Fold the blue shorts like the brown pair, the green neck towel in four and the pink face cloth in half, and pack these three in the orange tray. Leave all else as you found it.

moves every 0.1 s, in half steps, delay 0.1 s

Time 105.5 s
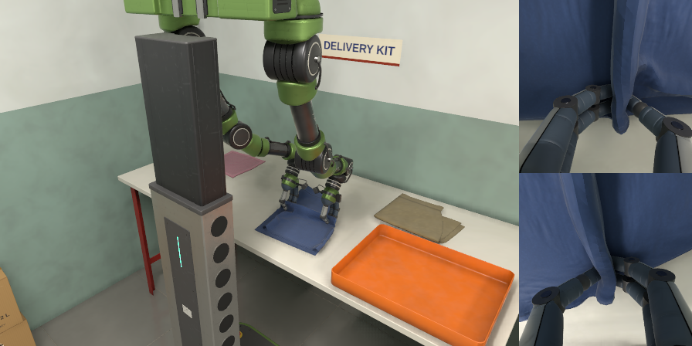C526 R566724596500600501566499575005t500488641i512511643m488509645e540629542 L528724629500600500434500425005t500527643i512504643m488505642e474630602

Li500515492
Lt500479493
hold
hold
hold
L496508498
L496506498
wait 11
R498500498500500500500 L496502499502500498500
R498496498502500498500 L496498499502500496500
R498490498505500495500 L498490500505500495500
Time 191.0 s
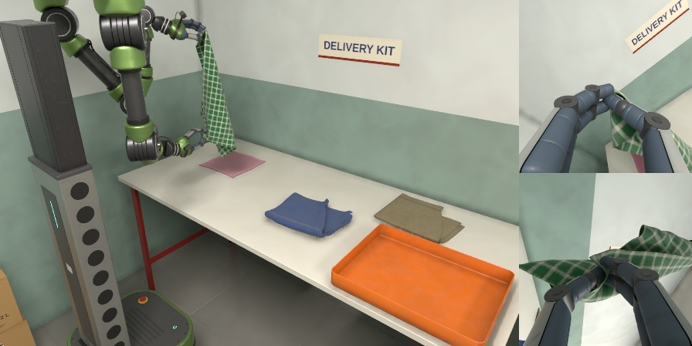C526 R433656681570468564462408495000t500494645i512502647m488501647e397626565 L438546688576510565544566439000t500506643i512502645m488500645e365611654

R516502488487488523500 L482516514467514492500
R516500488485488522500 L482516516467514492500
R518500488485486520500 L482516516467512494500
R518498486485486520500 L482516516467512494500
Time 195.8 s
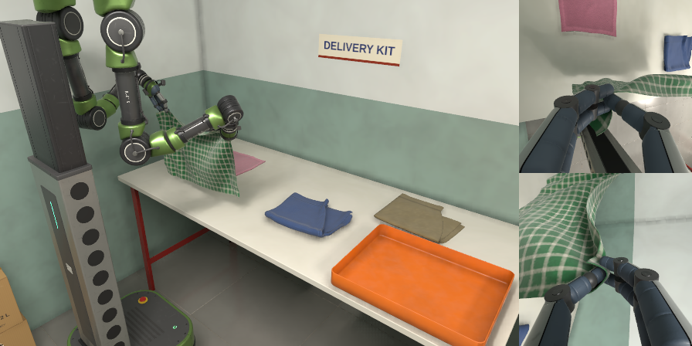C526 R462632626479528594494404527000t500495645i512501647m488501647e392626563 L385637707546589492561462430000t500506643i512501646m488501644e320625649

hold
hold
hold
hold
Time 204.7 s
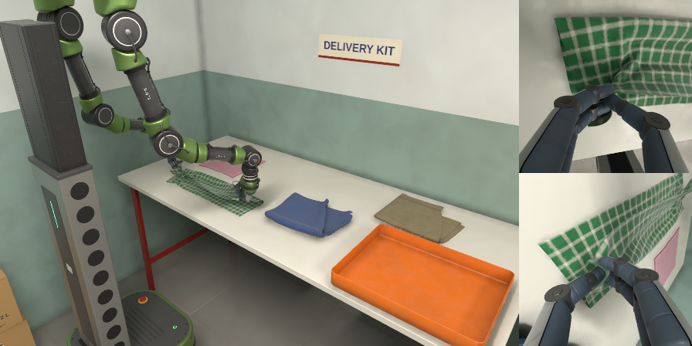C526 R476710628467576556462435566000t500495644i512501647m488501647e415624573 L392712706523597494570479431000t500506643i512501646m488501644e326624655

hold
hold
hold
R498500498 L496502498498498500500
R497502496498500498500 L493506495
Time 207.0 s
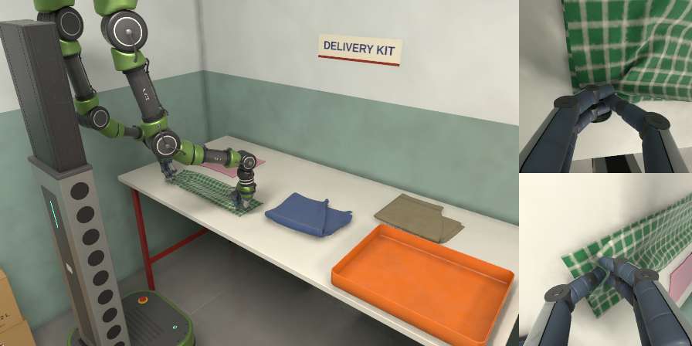C526 R473717623468583546453444568000t500495644i512501646m488502647e413624572 L385721699520598494575481437000t500506643i512501646m488501644e322625650

Rt500482502i500517500m500517500 Lt500525503i500470501m500476502
Rt500480502i500519501m500519500 Lt500526503i500472501m500473502
Rt500488501i500513501 Lt500513501i500485500m500482501
Rt500497500i500506500m500505500 Lt500504500i500495500
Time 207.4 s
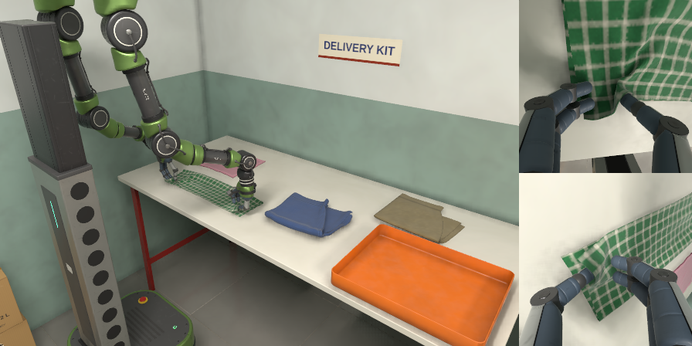C526 R473717623468583546453444568023t500478645i512518646m488518646e413624572 L385721699520598494575481437039t500530645i512472647m488475646e322625650

Ri500502500 Lm500497500
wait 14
R503500492 L498494500
R506500487 L498490500
R513498477 L496482499
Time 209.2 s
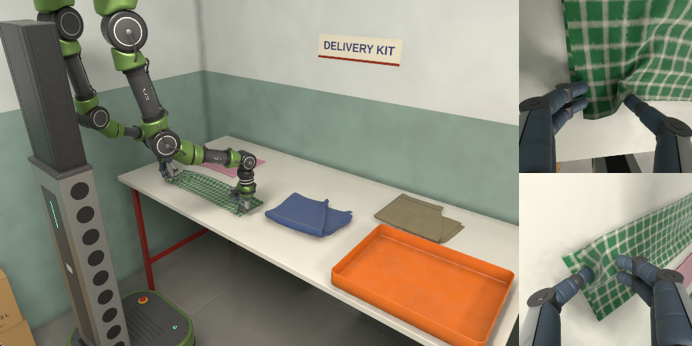C526 R473717623468583546453444568027t500478645i512521646m488521646e413624572 L385721699520598494575481437045t500531645i512470646m488470646e322625650

R518496472 L496476499
R523492465 L496466499
R523488461500502500500 L498458500
R518480466496508498500 L502450500
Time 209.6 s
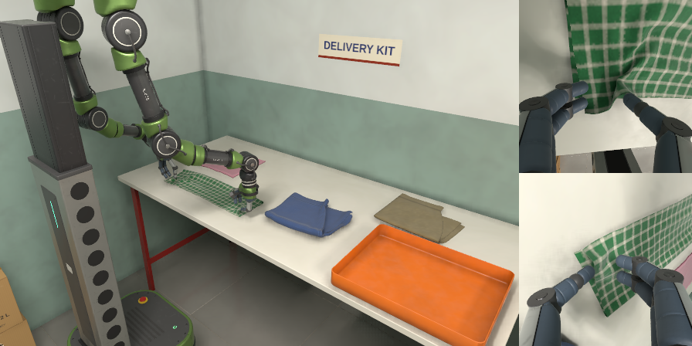C526 R476717619468583546453444568027t500478645i512521646m488521646e414624572 L384717700520598494575481437045t500531645i512470646m488470646e321626648

R513470473493514495500 L506446501
R506458483489518495500 L512448502
R504450488489520495500 L516450504
R501450494491518495500 L518460504
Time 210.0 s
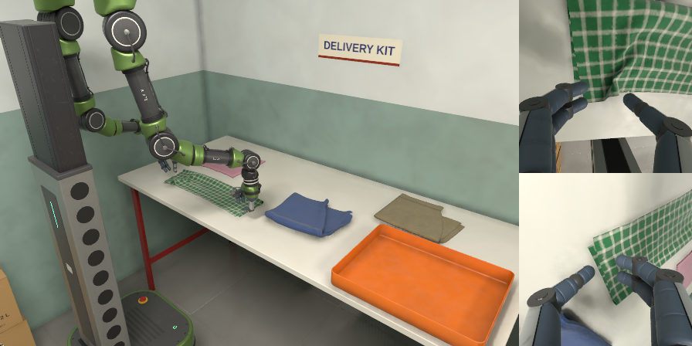C526 R479712614473585545456447573027t500478645i512521646m488521646e411625570 L385709700520598494575481437045t500531645i512470646m488470646e320626645

R498454498493516495500 L516466504
R498464500 L514476504
R498472500496508499500 L510482501
R498484498498504500500 L506490501
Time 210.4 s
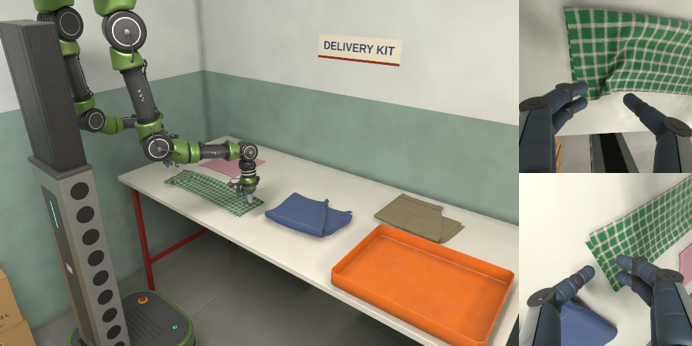C526 R479705613480588543462452579027t500478645i512521646m488521646e407625568 L388703701520598494575481437045t500531645i512470646m488470646e320626645

hold
hold
hold
B501501500
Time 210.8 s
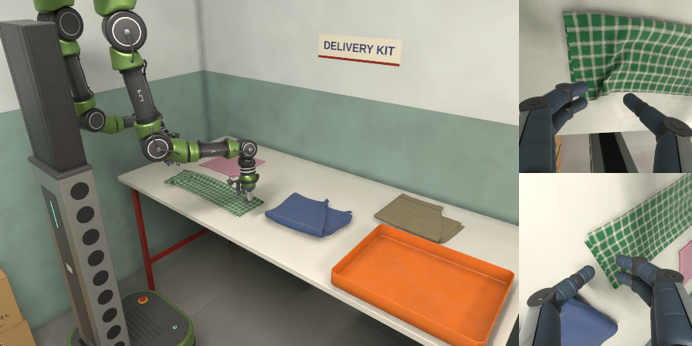C526 R479703613481588543464453581027t500478645i512521646m488521646e407626568 L389701701520598494575481437045t500531645i512470646m488470646e320626645

B508506500
L498498500 B520514500
B533523500
B540529500
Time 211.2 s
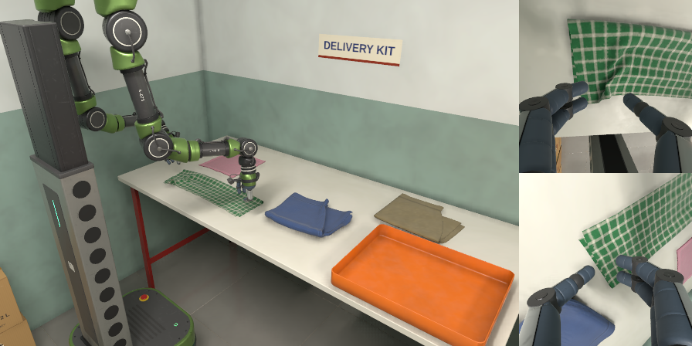C526 R480703617481588544464452580027t500478645i512521646m488521646e407626572 L390700705520598495575481437045t500531645i512470646m488470646e321626650

B541530500
B534526500
B522516501
hold
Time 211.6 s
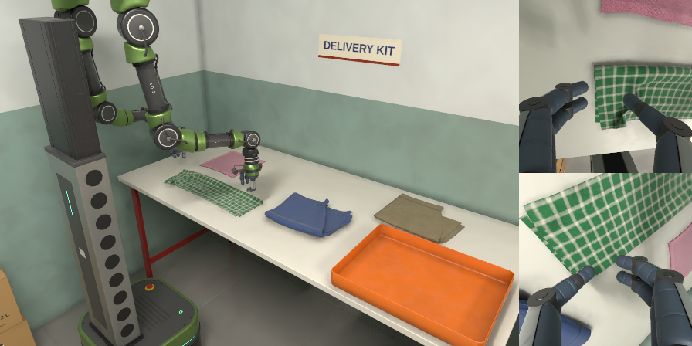C526 R482703640481589542464454581027t500478645i512521646m488521646e410626592 L392702728520598493575480437045t500531645i512470646m488470646e323626669

hold
hold
hold
hold
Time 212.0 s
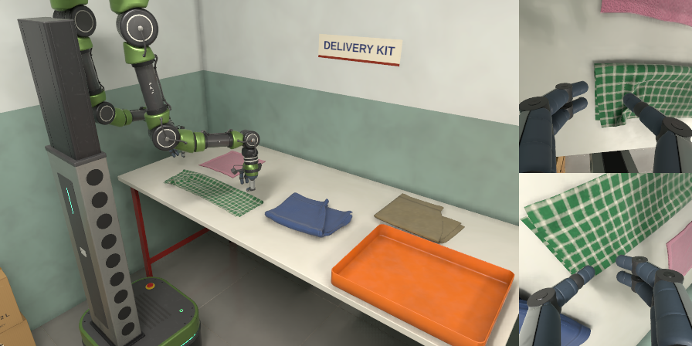C526 R481702637481588543464452580027t500478645i512521646m488521646e409626594 L392700725520598495575481437045t500531645i512470646m488470646e322626670

hold
hold
hold
hold
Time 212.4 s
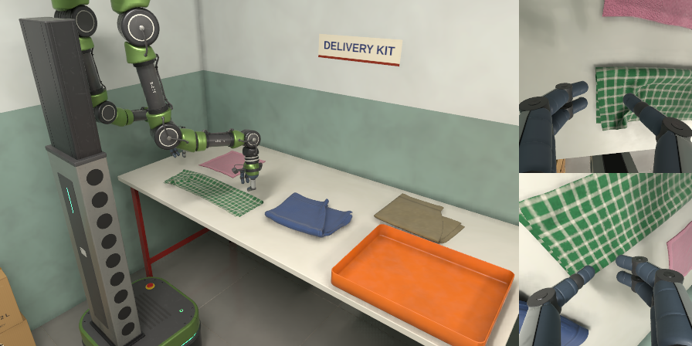C526 R482703640481588542464453581027t500478645i512521646m488521646e410626594 L392702728520598494575481437045t500531645i512470646m488470646e323626671

hold
hold
hold
R493500509498498500500t500496500i500503500m500504500 L500500502
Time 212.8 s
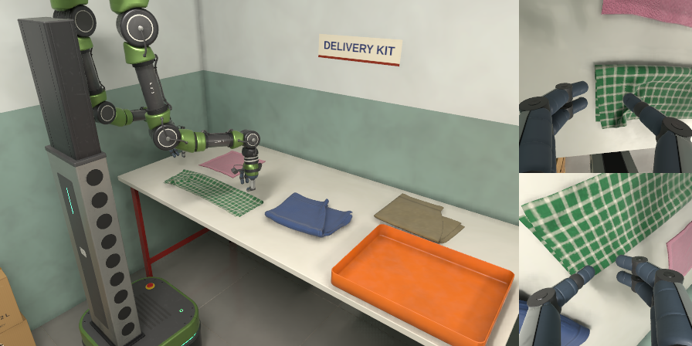C526 R482703638481588543464453580027t500478645i512521646m488521646e410626594 L392701726520598494575481437045t500531645i512470646m488470646e323626671

R482500516496496498500t500488500i500512500m500512500
R466498526493492495500t500480500i500520500m500520500
R455498533491490493500t500482500i500518500m500518500
R446498543487488490500
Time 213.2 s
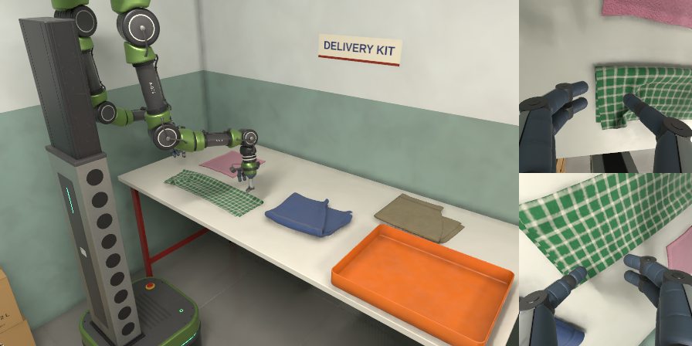C526 R479703642481590540461456581054t500464645i512535646m488535646e409626594 L392701727520598494575481437045t500531645i512470646m488470646e323626671

R437502550485486490500
R434504556483484490500
R432506558483484490500
R432506558481484490500
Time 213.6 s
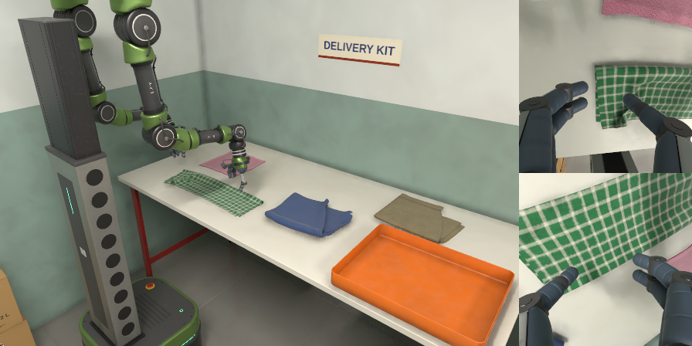C526 R469703650484594530451466581069t500456645i512542646m488543646e405626593 L392701727520598494575481437045t500531645i512470646m488470646e323626671

R432508558483484490500
R432508558483482490500
R430510556483482490500
R430512556483484490500
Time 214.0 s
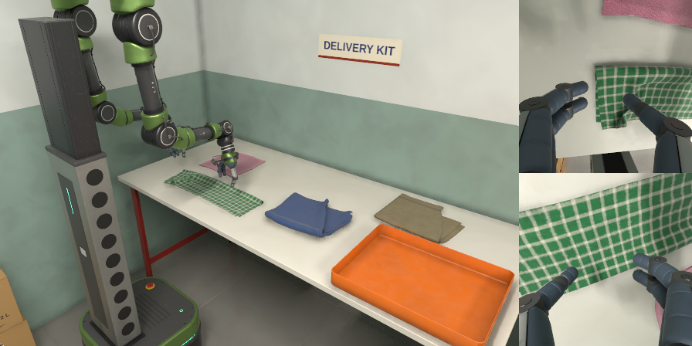C526 R457705660488598518442478578070t500456645i512542646m488543646e404626595 L392701727520598494575481437045t500531645i512470646m488470646e323626671

R432514556483486488500
R432518556485486490500
R433520554487488490500
R435528550489490491500
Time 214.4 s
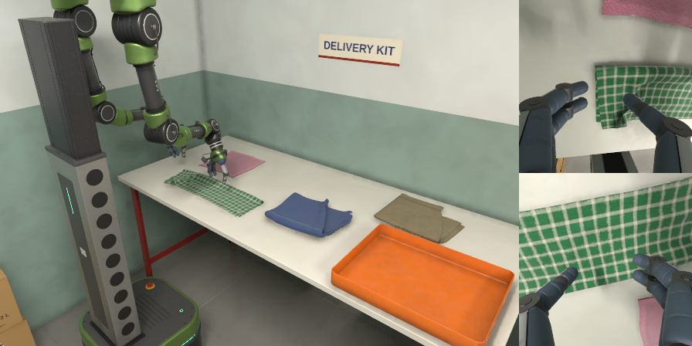C526 R446708669493599508434490574070t500456645i512542646m488543646e405625601 L392701727520598494575481437045t500531645i512470646m488470646e323626671

R440536547489490491500
R457546533491492491500
R473550519493492493500
R489546507
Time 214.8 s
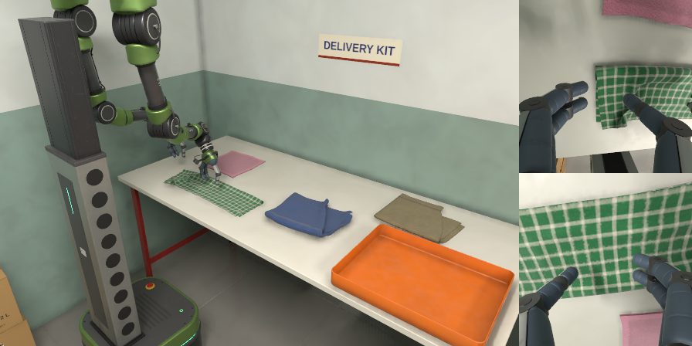C526 R437715677499600501430499571070t500456645i512542646m488543646e406624611 L392701727520598494575481437045t500531645i512470646m488470646e323626671

R496536501
R500522498
hold
hold
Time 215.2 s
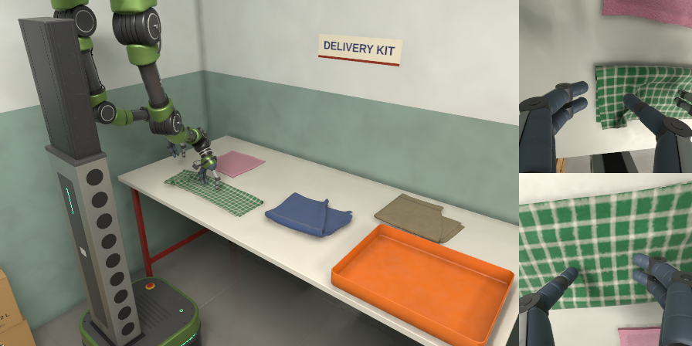C526 R436721677500600500429500570070t500456645i512542646m488543646e406622617 L392701727520598494575481437045t500531645i512470646m488470646e323626671

hold
R500502498
R501506496
R501510494
R503510494
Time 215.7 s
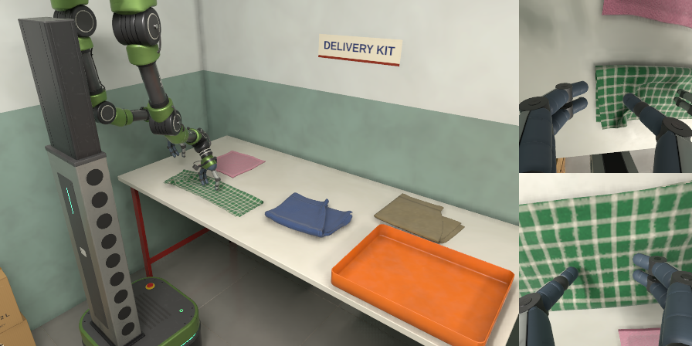C526 R436721677500600500429500570070t500456645i512542646m488543646e406622617 L392701727520598494575481437045t500531645i512470647m488470646e323626671

hold
hold
R498500498
hold
